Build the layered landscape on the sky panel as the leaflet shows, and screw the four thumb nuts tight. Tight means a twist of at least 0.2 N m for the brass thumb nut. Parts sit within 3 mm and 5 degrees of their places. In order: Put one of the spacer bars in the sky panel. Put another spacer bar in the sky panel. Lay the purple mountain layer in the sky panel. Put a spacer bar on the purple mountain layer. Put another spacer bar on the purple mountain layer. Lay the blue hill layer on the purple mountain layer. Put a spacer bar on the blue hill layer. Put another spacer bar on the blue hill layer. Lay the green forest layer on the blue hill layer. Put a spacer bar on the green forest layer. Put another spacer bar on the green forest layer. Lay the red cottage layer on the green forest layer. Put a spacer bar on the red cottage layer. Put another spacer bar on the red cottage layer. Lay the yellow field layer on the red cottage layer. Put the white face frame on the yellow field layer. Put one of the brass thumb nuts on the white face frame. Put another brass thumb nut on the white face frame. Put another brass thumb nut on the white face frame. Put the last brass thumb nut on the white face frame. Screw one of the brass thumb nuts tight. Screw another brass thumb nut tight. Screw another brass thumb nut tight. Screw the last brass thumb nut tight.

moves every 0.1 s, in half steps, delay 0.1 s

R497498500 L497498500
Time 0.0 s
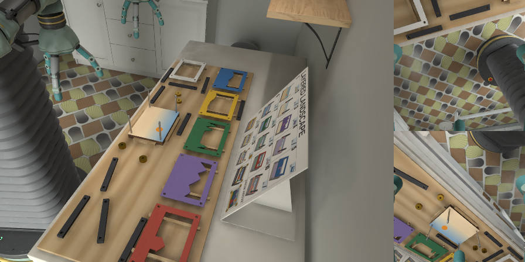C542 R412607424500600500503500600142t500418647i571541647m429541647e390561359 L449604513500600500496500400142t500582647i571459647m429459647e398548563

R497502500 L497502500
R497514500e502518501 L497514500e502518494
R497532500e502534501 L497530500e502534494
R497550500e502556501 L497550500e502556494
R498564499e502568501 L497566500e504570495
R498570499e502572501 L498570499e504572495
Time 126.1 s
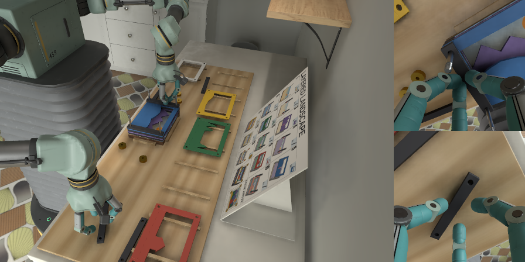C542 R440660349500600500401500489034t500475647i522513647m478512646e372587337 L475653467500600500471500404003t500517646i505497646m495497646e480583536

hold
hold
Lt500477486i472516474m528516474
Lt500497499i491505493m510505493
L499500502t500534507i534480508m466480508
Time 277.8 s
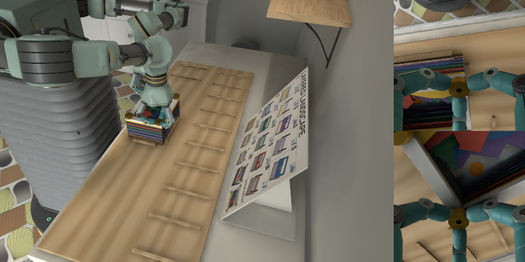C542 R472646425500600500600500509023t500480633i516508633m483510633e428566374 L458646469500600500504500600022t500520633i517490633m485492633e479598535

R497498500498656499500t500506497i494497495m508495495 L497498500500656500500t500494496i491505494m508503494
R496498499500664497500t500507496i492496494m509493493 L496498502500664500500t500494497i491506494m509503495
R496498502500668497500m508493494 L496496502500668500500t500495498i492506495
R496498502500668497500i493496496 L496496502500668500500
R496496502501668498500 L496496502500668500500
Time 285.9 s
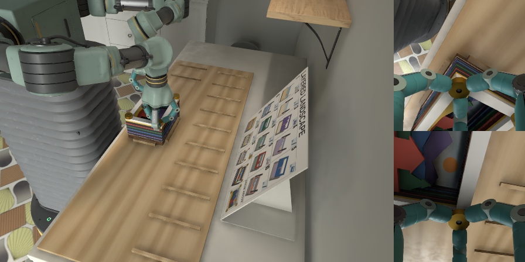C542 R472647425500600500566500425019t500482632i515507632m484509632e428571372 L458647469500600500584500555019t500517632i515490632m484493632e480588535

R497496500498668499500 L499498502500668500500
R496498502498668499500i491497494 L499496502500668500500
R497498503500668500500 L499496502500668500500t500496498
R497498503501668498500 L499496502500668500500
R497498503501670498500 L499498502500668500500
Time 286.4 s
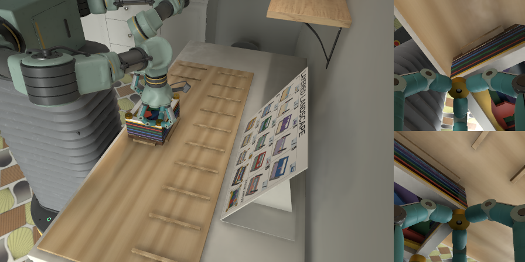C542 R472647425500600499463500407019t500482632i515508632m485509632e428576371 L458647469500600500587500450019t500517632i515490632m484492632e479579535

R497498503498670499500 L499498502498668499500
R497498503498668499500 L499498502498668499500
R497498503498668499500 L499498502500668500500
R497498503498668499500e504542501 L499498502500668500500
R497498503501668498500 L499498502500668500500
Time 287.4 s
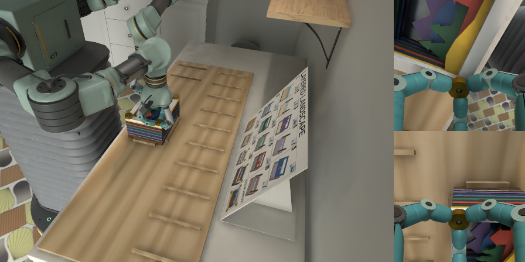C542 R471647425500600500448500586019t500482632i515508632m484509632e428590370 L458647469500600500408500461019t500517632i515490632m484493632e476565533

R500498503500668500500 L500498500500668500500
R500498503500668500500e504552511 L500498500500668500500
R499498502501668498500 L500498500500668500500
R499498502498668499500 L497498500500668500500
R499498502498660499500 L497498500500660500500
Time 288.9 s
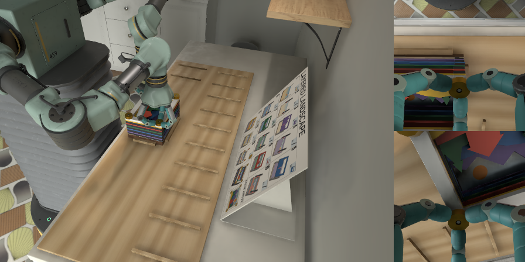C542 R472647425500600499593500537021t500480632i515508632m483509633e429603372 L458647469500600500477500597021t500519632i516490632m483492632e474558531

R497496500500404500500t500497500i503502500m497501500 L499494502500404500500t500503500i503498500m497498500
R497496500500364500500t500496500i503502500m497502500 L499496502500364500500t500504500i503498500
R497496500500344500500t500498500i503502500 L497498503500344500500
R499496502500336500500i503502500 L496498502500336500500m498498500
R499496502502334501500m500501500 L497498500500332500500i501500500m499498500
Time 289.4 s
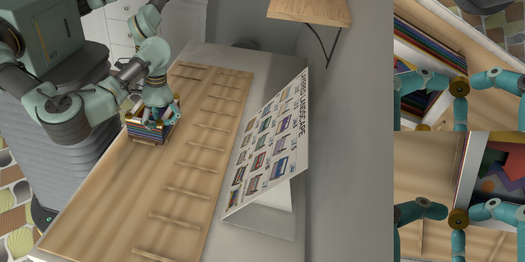C542 R472646425501600499539500592030t500477633i519511632m479510633e428596371 L458646469500600500414500552029t500523632i519488633m480490632e475561532

R499498502500332503500 L499498502500332500500i501500500
R497498500499332502500 L499498502500332500500
R497498500500332500500 L499498502500332500500
R497496500500332500500 L497498500500330500500
R497496500502332501500 L497498500500330500500
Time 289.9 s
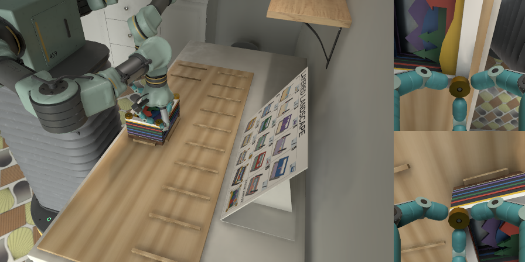C542 R472647425500600499435501576031t500477633i520512632m480511633e428587370 L458646469500600500415500447030t500523632i520488633m480489633e477566533

R497496500502332501500e502468504 L497498500500332500500e506530502
R499496502500332500500 L499498502500332500500
R499496502500332500500 L499498502500332500500
R499498502500332500500 L499498502500332500500
R497498500499332502500 L497498500500332500500
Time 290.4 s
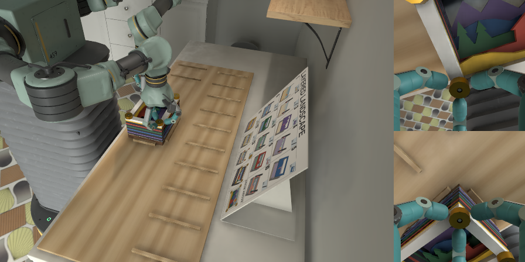C542 R472646425500600500403500476031t500477633i520512632m480511633e428581370 L458646469500600500510500400030t500523632i520488633m480489633e478572535

R497498500499332502500 L497498500500332500500
R497496500500332500500 L497498500500332500500
R497496500502332501500 L499498502500332500500
R497498500502332501500 L499498502500332500500
R500498500500332500500 L496498502500332500500
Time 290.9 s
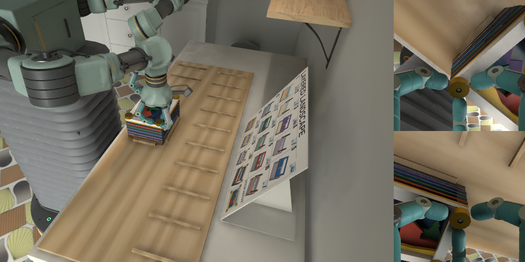C542 R472646425500600500478500402031t500477633i520512632m480511633e428574371 L458646469500600500593500464030t500523632i520488633m480489633e479580536

R499498502500332500500 L497498500500332500500
R499496502500332500500 L497498500500332500500
R497496500499332502500 L497498500500332500500
R497496500499332502500 L499498502500330500500
R497498500499332502500 L499498502500332500500
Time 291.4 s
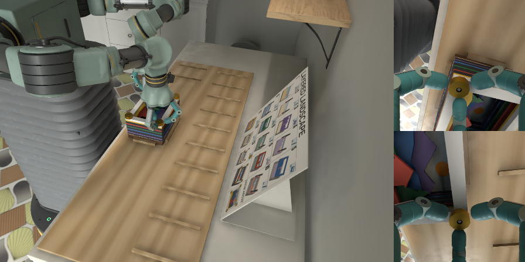C542 R472646425500600499577499436031t500477633i520512632m480511633e428569373 L458646469500600500574500567030t500523632i520488633m480489633e480590536

R499498502502332501500 L499498502500332500500
R499498502502340501500 L497498500500340500500
R499498502500380500500 L497498500500380500500
R497498500500428500500 L497498500500428500500
hold
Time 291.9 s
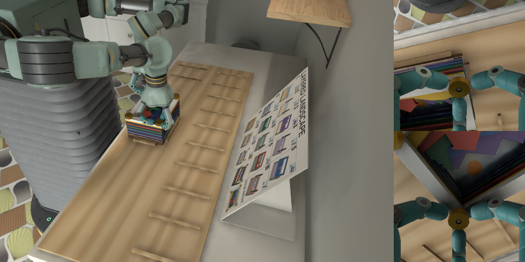C542 R472647425500600500597500523031t500477633i520512632m480511633e428566374 L458646469500600500490500600030t500523632i520488633m480489633e479598535

hold
hold
hold
Rt500505500i497498500m504498500 Lt500496500i497502500m504502500
Ri496498500m505498500 L497500500t500495500i496503500
Rt500505500i496498500m505498500 Li496503500m504502500
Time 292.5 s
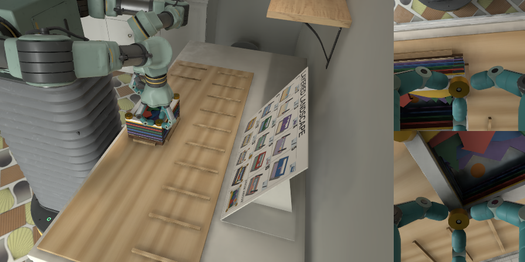C542 R472647425500600500596500528026t500479633i519511632m481510633e428566374 L458646469500600500486500599027t500521632i519489633m482490633e479598535

R497500500500508500500t500499500i496498500m505498500 L497500500500508500500t500497501i496503500m504502500
R499500502500550500500i496497500m500500499 L499498502500544500500t500497501i499500500m501500500
R499500502500598500500t500499500i500499500m501499499 L499498502500586500500t500497497i493504495m507504495
R497498500500638500500t500506497i493496495m508495494 L499498502500622500500t500491493i486508489m514508489
R497498500498658499500t500511494i487493490m515491490 L499498502500640500500t500491493i485510489m515508489
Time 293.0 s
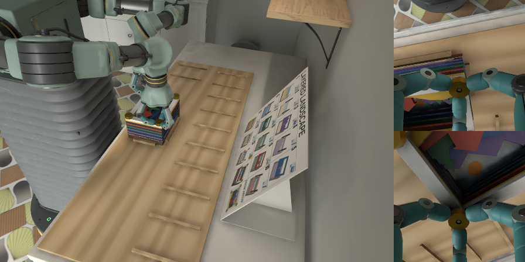C542 R472647425500600500600500500022t500480633i516508633m484510633e428567374 L458647469500600500510500599020t500518632i515490632m484491632e480595535

R497498500498666499500t500515490i481490484m520488483 L499496502500648500500t500491494i486510489m515508489
R496496502498670499500i481491485m519488484e502530491 L499496502500642500500t500490493i484511488m517509488
R496496502500672497500t500513491m519487484 L499496502500606500500t500488492i482511486m518510486
R497496503501666498500 L499496502500564500500
R497496503501644498500
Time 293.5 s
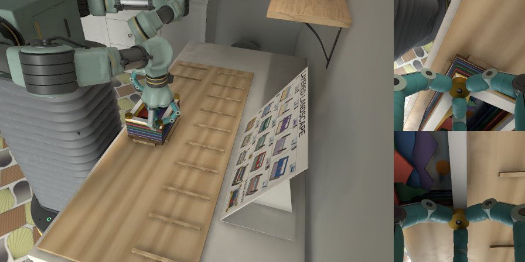C542 R472647425500600499546499411019t500483632i515507632m486510632e428572372 L458647469500600500582500557019t500517631i515491632m485491632e480588535

R497496503501616498500 Li482512485
R497496503500594497500 L499496502498502499500t500491494i486509490m514508490
R497496503498582499500 Lt500492495i487509491m513507492
R497496503498578499500 Lm513507491
R497496503500576500500 Lt500492494i486509490m513508490
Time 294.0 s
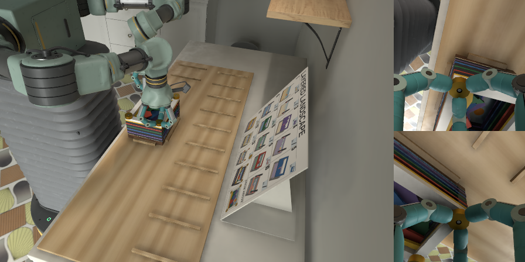C542 R472647425500600499475499403019t500483632i516507632m486510632e428575371 L458647469500600500587500550019t500517632i515491632m485491632e480588536

R497496503501576498500 Li487509490m512507491
R497496503500576497500 Lt500491493i485510489m514508489
R499496504500576497500 Lt500489492i484510487m516509487
R499496504498574499500t500511493i482493487m517487486 Lt500488491i482511485m518510486
R499496504500574500500t500512492i481493486m517487485
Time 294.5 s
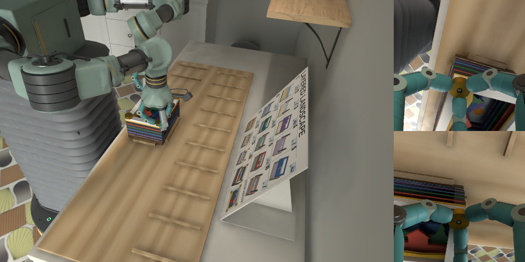C542 R471647425500600500431500427019t500483632i516507632m486510632e428578371 L458647469500600500586500550019t500517631i515491632m485492632e480588536

R499496504498574499500t500513491i480492485m518486484
R499496504498576499500 Lt500491494i486509490m514508490
R500496503500576497500 Li485510489
R500496503500576497500 Lt500489492i484511487m516509487
R500496503501574498500 Lt500488491i482512485m518510486
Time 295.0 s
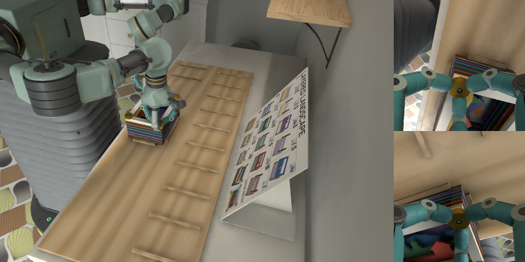C542 R471647425500600500405500468019t500482632i517506632m487511632e428581370 L458647469500600500586500550019t500517632i515491632m485492632e480588536

R499496502500562500500i478494484m516484484
R499496502500548500500
R499496502500536500500
R499498502500498500500t500513491i477496484m515481484 L499498502
hold
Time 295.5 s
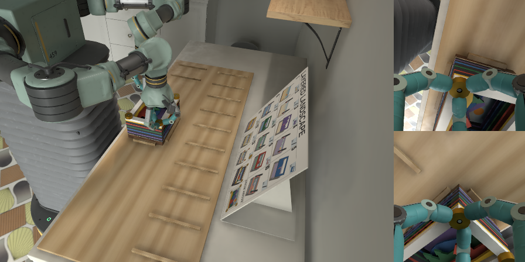C542 R472647425500600500400500503019t500482632i517505632m488513632e428582370 L458647469500600500586500550019t500517631i515491632m485492632e480588536

hold
hold
Ri477497484m515481483
Lt500489492i483511487m516510487
L499498502500504500500t500492495i487509491m512507492
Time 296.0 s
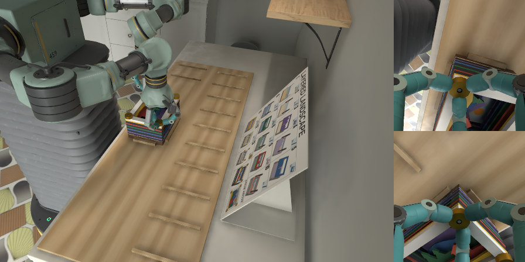C542 R472647425500600500400500496019t500482632i516507632m487512632e428582370 L458647469500600500586500550019t500517631i515491632m485492632e480588536

Rm515480483 L499498502500540500500
L499498502500588500500t500492494m512507491
L499498502500632500500
L499498502498656499500t500490493i486510489m514508490
Ri478496485m514479483 L499498502498666499500t500489492i484511487m516509488
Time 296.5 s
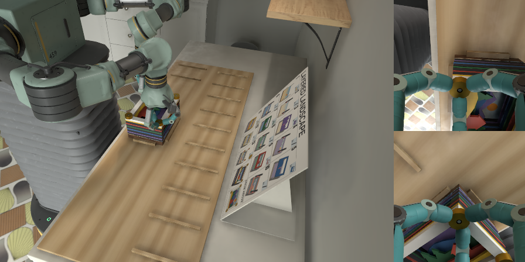C542 R471647425500600500400500496019t500482632i515507632m487512632e428582370 L458647469500600500600500509019t500518631i515492632m485492632e480583536

L499498502498668499500t500487491i482512485m517510486
L500498500500648500500
L500496500500622500500
L498496499500598500500i483512486
L498496499498586499500
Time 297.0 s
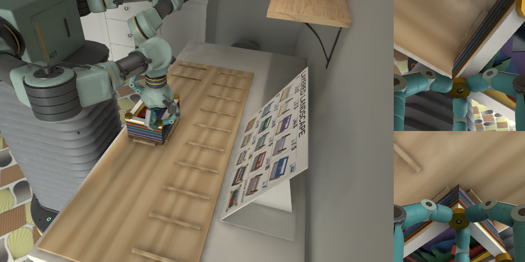C542 R471647425500600500400500496019t500482632i515507632m487512632e428582370 L458647469500600500563500423019t500518631i514490632m484493632e479576535

Rm513478483 L498498499498580499500
L496498499498578499500i486516486m520507486
L496496499500566500500
L496496499500552500500
R499498502500500500500 L499498502500494500500
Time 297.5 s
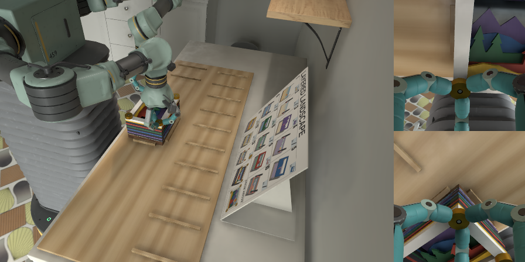C542 R471647425500600500400500495019t500482632i515507632m487512632e428582370 L458647469500600500519500402019t500518632i512488632m483495632e478573535

Li487518486m522505486
hold
Ri478497485m513477483
R499498502
Rt500511493i483495488m513482486 Lt500489493i487513489m516506489
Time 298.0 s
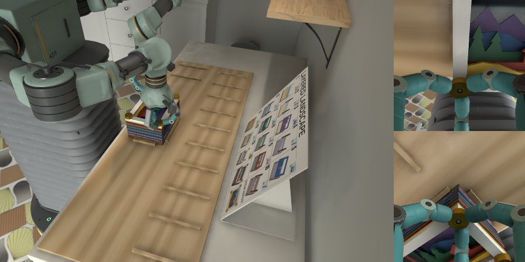C542 R471647425500600500400500495019t500482632i514508632m486511632e428582370 L458647469500600500525500403019t500518632i514490632m484494632e478573535

Rt500505498i494497497m505494496 Lt500496497i495506496m507501496
R499500502t500499500i501499500m500501500 L500500500t500501500i500500501m499500500
Rt500498500i503500500m498502500 Lt500502500i502499500m499499500
Rt500497500i503501500m497502500 Lt500503500i503499500m498498500
Rt500496500i504501500m496502500 Lt500504500i504498500m498498500
R499496502i503501500 Lm498498500
